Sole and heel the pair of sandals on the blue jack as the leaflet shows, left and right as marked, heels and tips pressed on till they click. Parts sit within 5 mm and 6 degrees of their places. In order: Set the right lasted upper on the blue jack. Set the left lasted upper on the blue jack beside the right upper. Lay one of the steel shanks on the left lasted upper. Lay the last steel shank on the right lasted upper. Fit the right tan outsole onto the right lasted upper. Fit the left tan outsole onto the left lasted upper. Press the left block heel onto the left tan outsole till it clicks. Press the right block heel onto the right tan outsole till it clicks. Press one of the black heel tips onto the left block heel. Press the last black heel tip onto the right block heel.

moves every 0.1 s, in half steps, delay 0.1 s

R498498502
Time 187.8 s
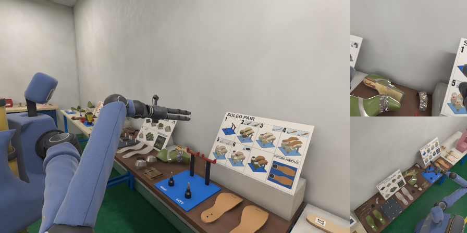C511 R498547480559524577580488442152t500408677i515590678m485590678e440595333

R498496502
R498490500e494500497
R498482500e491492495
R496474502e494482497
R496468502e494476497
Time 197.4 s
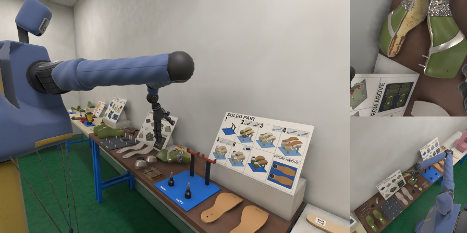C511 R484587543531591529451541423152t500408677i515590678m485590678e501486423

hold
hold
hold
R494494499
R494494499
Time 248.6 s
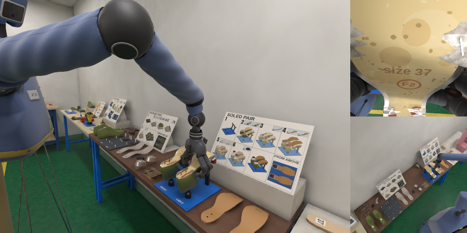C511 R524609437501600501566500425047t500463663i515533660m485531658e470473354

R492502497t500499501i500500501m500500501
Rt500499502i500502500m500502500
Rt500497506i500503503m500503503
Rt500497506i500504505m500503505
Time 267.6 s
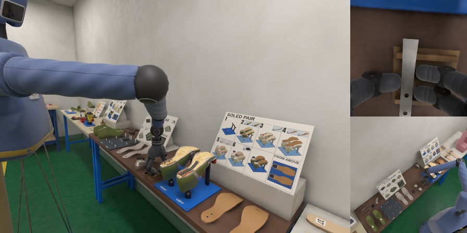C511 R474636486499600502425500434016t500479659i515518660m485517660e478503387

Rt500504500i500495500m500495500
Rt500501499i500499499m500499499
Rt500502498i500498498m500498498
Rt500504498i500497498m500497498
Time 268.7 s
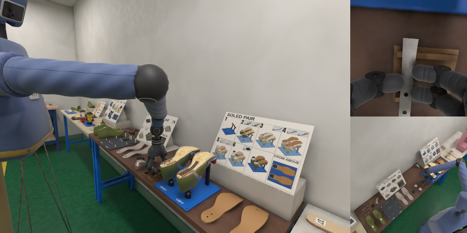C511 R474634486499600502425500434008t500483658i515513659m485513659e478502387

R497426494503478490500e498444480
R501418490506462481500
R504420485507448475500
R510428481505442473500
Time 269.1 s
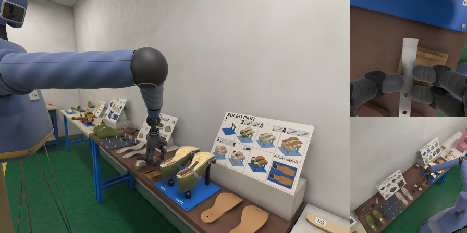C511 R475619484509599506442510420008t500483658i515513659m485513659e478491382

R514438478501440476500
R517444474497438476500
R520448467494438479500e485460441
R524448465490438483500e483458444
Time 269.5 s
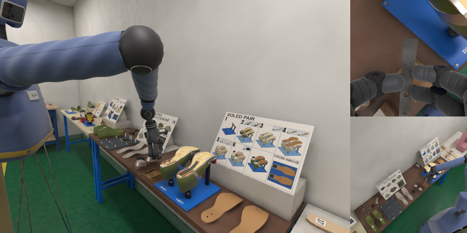C511 R479605479522596514487518402008t500483658i515513659m485513659e475481370

R528450463486438487500e481464444
R529458458483436492500e481474444
R535460454481436496500e480472448
R540462449482442502500e480472452
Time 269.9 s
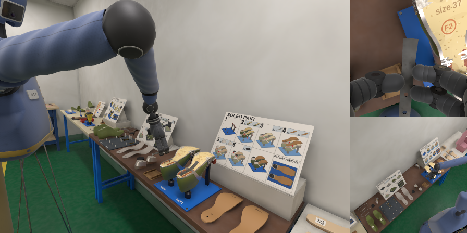C511 R486596470523596516536507407008t500483658i515513659m485513659e471472359

R542468447483448506500e483480458
R538484449487462508500e486488469
R535502456491480509500
R525516471495492507500
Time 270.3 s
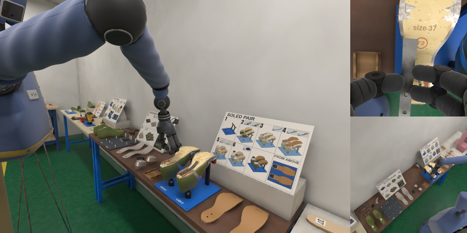C511 R495591458514598512565500424008t500483658i515513659m485513659e467466350

R509526487
R500522498
hold
hold
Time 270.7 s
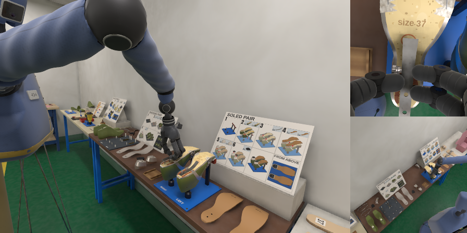C511 R498596455511599511566501425008t500483658i515513659m485513659e467469348

hold
hold
R500500502
R502500504
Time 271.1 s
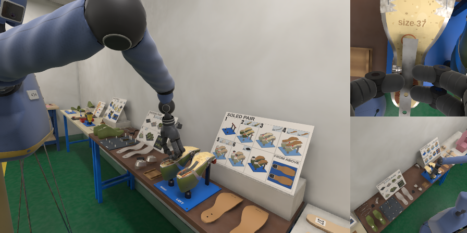C511 R498596455511599511566500425008t500483658i515513659m485513659e467469348

R505500507
R505502507
R500506504
R498508500
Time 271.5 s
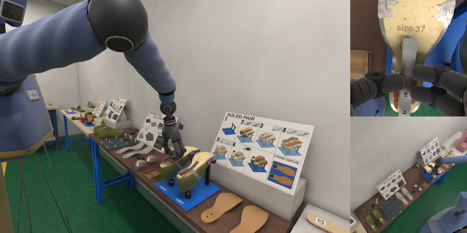C511 R499597456511599510566500425008t500483658i515513659m485513659e468470350

R498508500
R498508502500500500500
R498510502
R498508502
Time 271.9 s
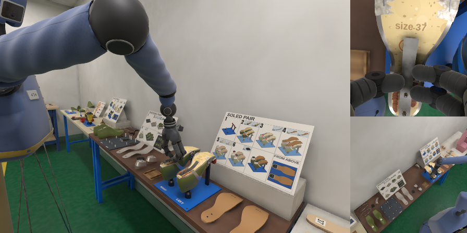C511 R499600456511599510566501425008t500483658i515513660m485513659e469471350

R498508502
R498508502
R498506500
R498496500
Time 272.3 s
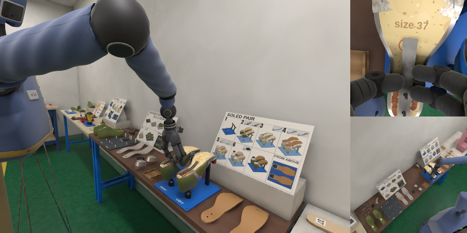C511 R499602456511599511566501425008t500483658i515513659m485512659e469473350

hold
hold
hold
hold
hold
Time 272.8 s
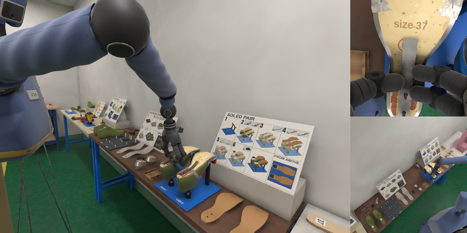C511 R499602456511599511566501425008t500483658i515513659m485512659e469473350

Rt500501499i500499500m500499500
Rt500501500i500499500m500499500
Rt500499500i500501500m500501500
Rt500497500i500503500m500503500
Rt500495500i500505500m500505500
Rt500494500i500508500m500507500
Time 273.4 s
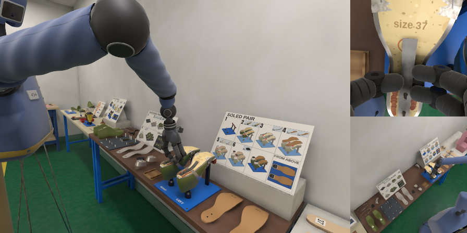C511 R499602456511599511566501425010t500482658i515514659m485513659e469473350

Rt500496500i500507501m500506501
Rt500499500i500506501m500505501
Ri500505501
Ri500504501
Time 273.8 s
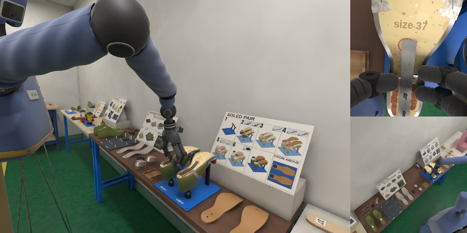C511 R499601456511599511566500425022t500476658i515521659m485521660e469472350

hold
Ri500502501
Rm500502500
Rm500502500
Ri500501502m500501501
R498492500t500493500i500509501m500507500
R498472500t500486503i500520506m500517506
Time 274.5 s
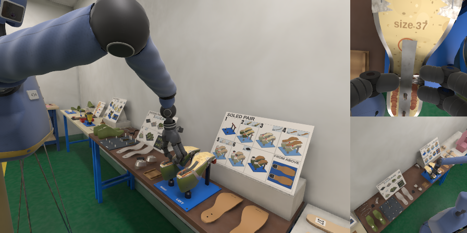C511 R499601456511599510566500425024t500477658i515523660m485523660e469472350

R504458496t500484510i500526517m500523517
R520454480500500498500t500475517i500518514m500519514
R538456461499500492500t500474514i500517509m500520509
R554454447500502480500i500511503m500514504
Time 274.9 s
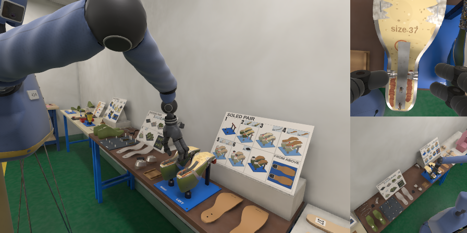C511 R503593453513599511566500425075t500452673i515550676m485548675e466468345

R564452440499504472500m500510502e473486443
R565454436500504468500e469484443
R567456438500504468500e469494439
R571464437499504472500e473508443
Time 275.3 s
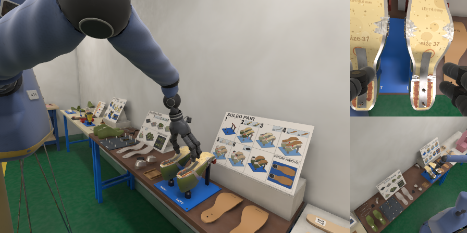C511 R516585441530595510564488424099t500438677i515559678m485559678e461465335

R578476439499504478500e478516450
R584490440501502488500e483522460
R584506446502500498500e491522475
R581528454501500506500
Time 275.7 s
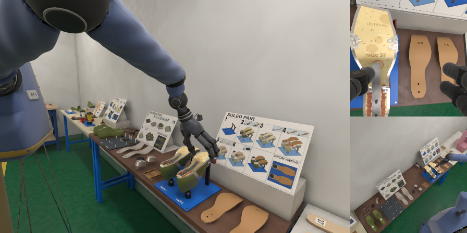C511 R534580427544589510560479422099t500438677i515560678m485560678e456467325

R577550467502500514500
R566570482503498524500
R554582494501496528500
R540586501501496526500
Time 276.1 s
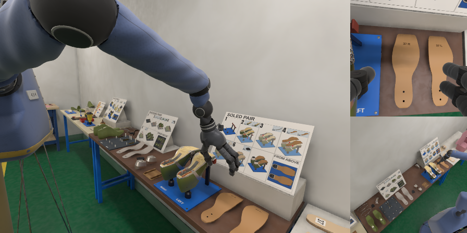C511 R551591419533594511562487423099t500438677i515560678m485560678e460473329

R529582507501498522500
R517570508502498514500
R509556507501500508500e524534548
R505542506
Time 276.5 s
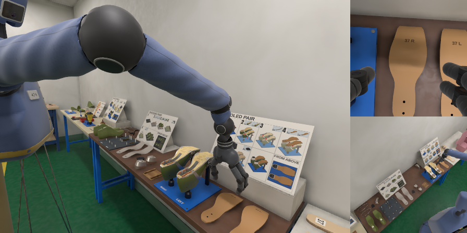C511 R558610420516598513565499424099t500438677i515560678m485560678e468482342

R503526508
hold
hold
hold
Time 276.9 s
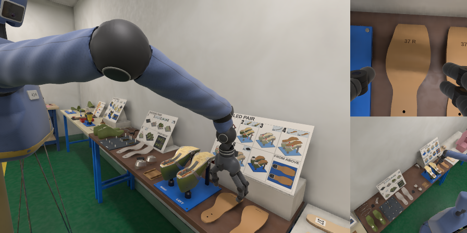C511 R559618420514598512565500424099t500438677i515560678m485560678e470485346

hold
R503510506500498500500
R509524511498496500500
R510534513
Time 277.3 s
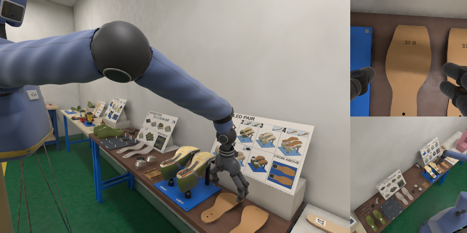C511 R561620422514598512566500425099t500438677i515560678m485560678e471487349

R507536509
R503534506
R502526504
R500520504
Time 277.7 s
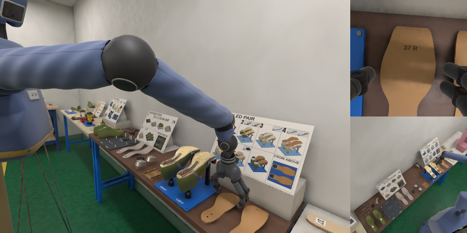C511 R562628423514598512566500425099t500438677i515560678m485560678e472491352

R500512502
R498504502
hold
hold
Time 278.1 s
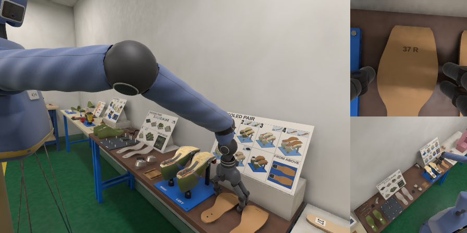C511 R563631423514598512566500425099t500438677i515560678m485560678e473493354

hold
Rt500506500i500494500m500495500
hold
Rm500495500
Ri500495500m500495500
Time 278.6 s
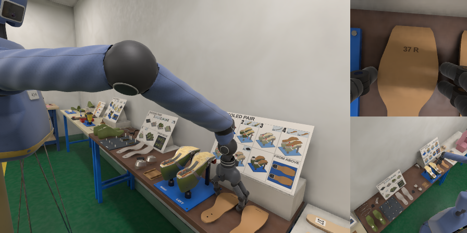C511 R563631423514598512566500425090t500443677i515555678m485556678e473493354

Ri500495500m500495500
Rt500502500i500495500m500495500
Rt500498500i500500501m500495500
Ri500501500m500495499
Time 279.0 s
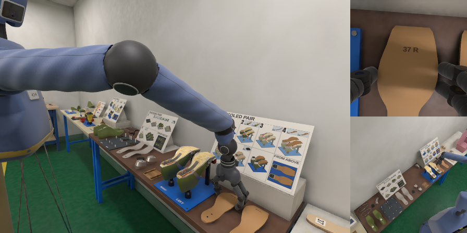C511 R563631423514598512566500425086t500443677i515552678m485550678e473493354

Rt500502500i500498500m500499500
Rt500508500i500495500m500498500
Rt500513499i500492499m500495500
Rt500512499i500491499m500492499
Rt500512499i500490499m500490499
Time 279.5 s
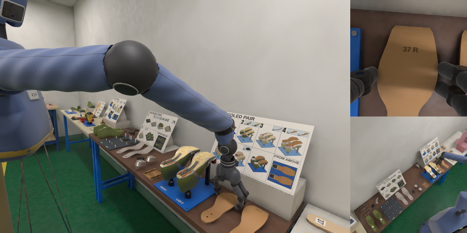C511 R563631423514598512566500425083t500445677i515551678m485550678e473493354

Ri500489499
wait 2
R498476500
R496454500
R494428501
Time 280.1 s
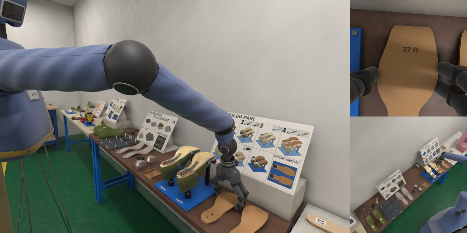C511 R563629423514598512566500425082t500445677i515551678m485549678e472492353

R492412499502500500500
R490400499502500498500
R484396500504500498500
R478394503504500498500
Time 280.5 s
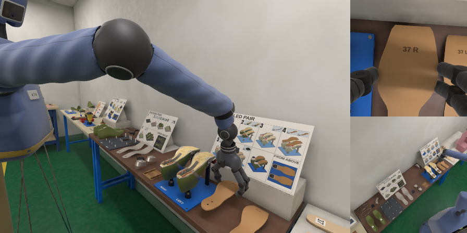C511 R562612423515598513566500425082t500445677i515551678m485549678e470483347

R472396505504500496500
R465398512504502496500e478456468
R458402519504500496500e479458472
R449410528504500496500e478468470
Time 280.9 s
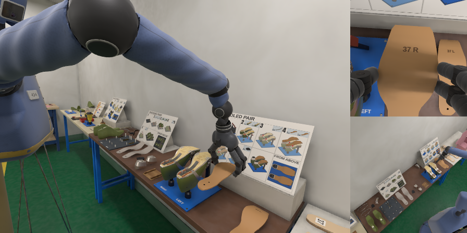C511 R556589424519597516566500425082t500445677i515551678m485549678e464472338

R440422541506500495500e483476478
R434442554506500495500e488482487
R429460565506500495500e496488498
R430480572504500496500
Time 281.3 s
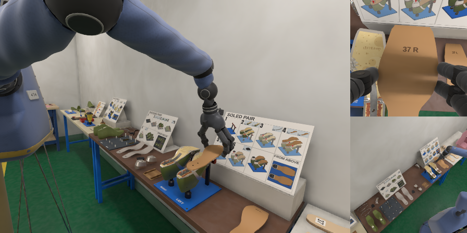C511 R544573433524595520565499424082t500445677i515551678m485549678e459465332

R430498578504500498500
R433514582506500497500
R437522580506500497500
R442528575504500498500e521510540
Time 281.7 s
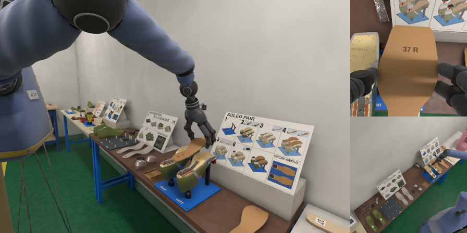C511 R528573452528593523565500424082t500445677i515551678m485549678e462465337

R448528572502500498500e521506546
R455528564e521512544
R463524548e518516536
R477520531e513516523
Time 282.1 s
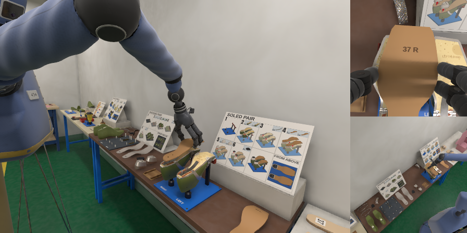C511 R519579465529593524565500424082t500445677i515551678m485549678e466466345

R487520514e507516509
R494512505
hold
hold
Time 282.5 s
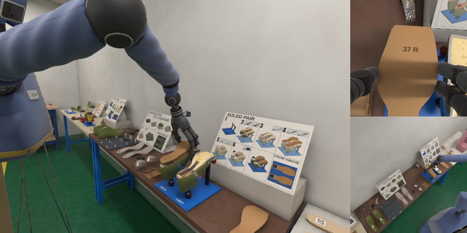C511 R516584469529593524565500424082t500445677i515551678m485549678e467468349

hold
hold
R498500502
R498504502498500502500
R498506500
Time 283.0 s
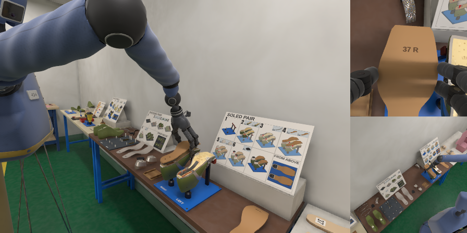C511 R516584470528593524565500424082t500445677i515551678m485549678e468468349

R498508500498500502500
R496508500
R496510502
R496510502
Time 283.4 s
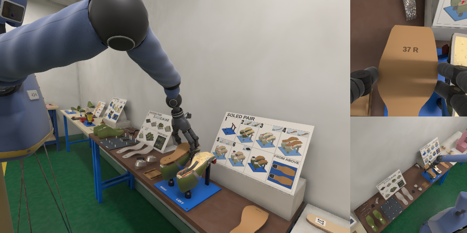C511 R516586470527593523565500424082t500445677i515551678m485549678e468469350

R496510500
R498510500
R498508500
hold
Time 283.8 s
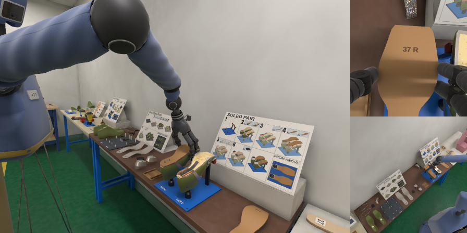C511 R516589470527594523565500424082t500445677i515551678m485549678e469471351

R496498500
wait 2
Rt500509500i500493500m500493500
Rt500503500i500497500m500498500
Rt500499500i500501500m500501500
Rt500498500i500502500m500502500
Rt500497500i500503500m500503500
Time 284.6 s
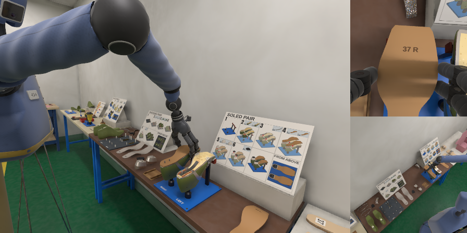C511 R516590469527593523565500424085t500444677i515552678m485550678e469471351

Rt500496500i500504500m500504500
Rt500494500i500507500m500509500
Rt500498500m500507500
hold
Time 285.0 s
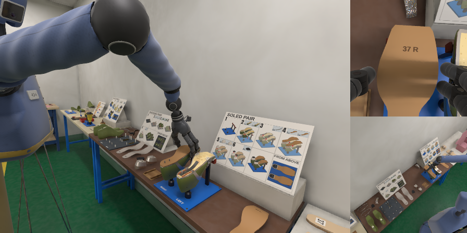C511 R516590469527594523565500424096t500438677i515558678m485557678e469471351

Ri500501500
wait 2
R498478500t500499500i500501500m500501500
R500462498
R509460487
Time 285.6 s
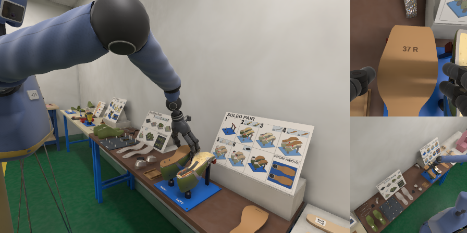C511 R516589469527594523565500424098t500439677i515559678m485559678e469470351

R523470471
R541480453498500500500e489496471
R555486435498500502500e486496465
R562486426498500504500
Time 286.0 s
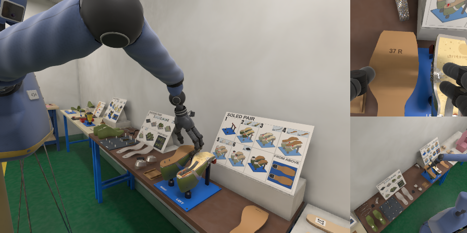C511 R521582463527594523565500424099t500438677i515560678m485559678e466468345

R564488424496500502500
R566490424496500502500
R566492424496502502500
R564496422494502505500
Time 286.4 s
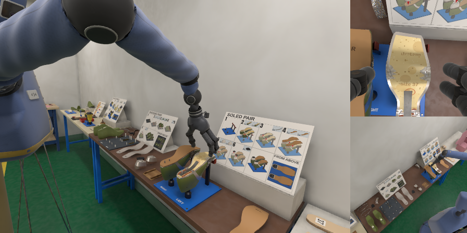C511 R536581446524595521565501424099t500438677i515560678m485559678e463468338

R564500424494500505500e500504498
R564504424494500503500e500502500
R564506422494500503500e505508506
R564512424494500505500e507512511
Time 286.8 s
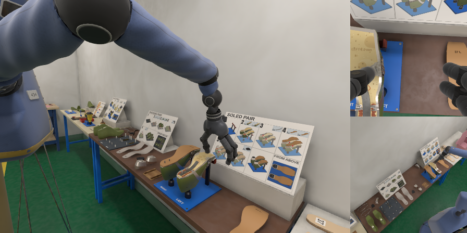C511 R551582429520596518565501424099t500438677i515560678m485559678e462469335

R562518424
R560528427496502502500
R557540431494502503500
R553552440494500503500e523530540
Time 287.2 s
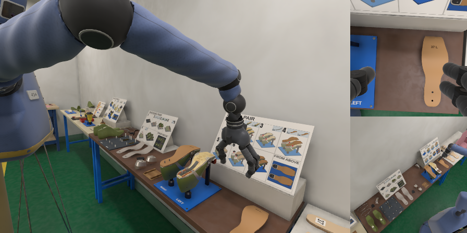C511 R565587411517597516565501424099t500438677i515560678m485559678e464471337

R546564446e523522546
R536572462498500500500e524526548
R526574477e523540544
R517570490498502498500e520546538
